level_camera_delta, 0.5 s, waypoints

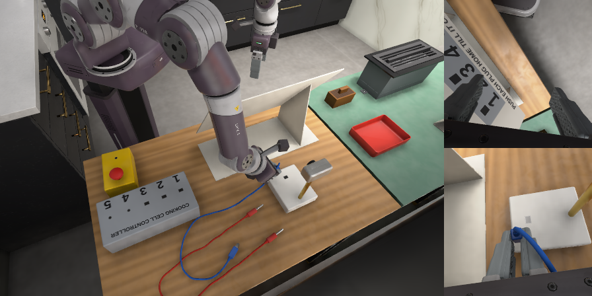R 166 639 393, 57 77 30, 45 1 -89, 14. L 131 506 726, 0 100 0, 32 0 95, 94. Base. Camera 720, 1 80 60, 100 -1 0

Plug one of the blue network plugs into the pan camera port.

R510499520500500500486 L500500500500500500500 B500500500
